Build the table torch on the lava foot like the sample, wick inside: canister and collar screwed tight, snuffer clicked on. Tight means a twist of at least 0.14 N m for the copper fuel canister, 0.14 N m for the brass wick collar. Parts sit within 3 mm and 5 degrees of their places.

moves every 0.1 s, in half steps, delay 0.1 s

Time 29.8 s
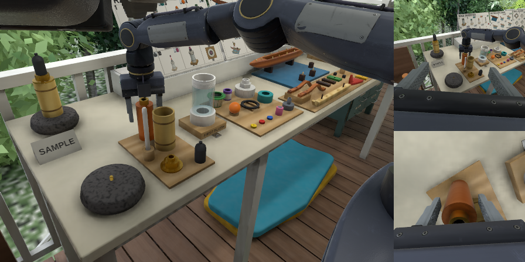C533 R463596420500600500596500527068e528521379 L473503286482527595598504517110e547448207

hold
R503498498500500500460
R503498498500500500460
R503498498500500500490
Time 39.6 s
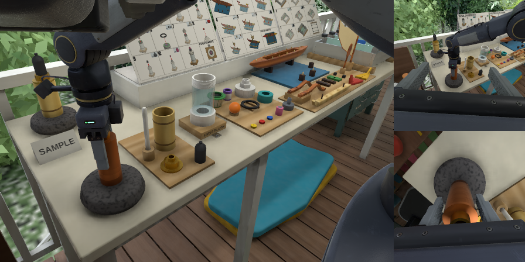C533 R451588363501600500481500598060e513490334 L473503286482527595598504517110e547449207

R502498499498394501500
R503498501498394501500
R503500501500392500500
R503498501500394500500
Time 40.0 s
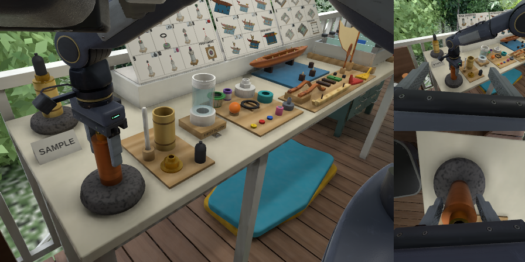C533 R451588363500600500417500556060e514489340 L473503286482527595598504517110e547449207

R502498499500394500500
R503498501500396500500
R503498501500392500500
R503498501500394500500
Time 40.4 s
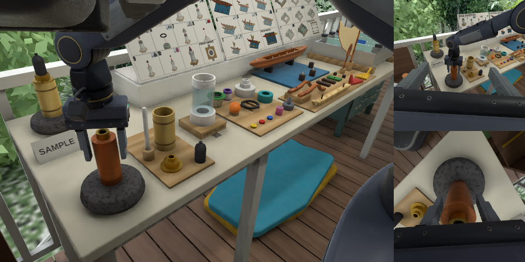C533 R451588363500600500402500479060e516489345 L473503286482527595598504517110e547449207

R502500499500396500500
R503500501500398500500
R503498501500422500500
R503498501500448500500
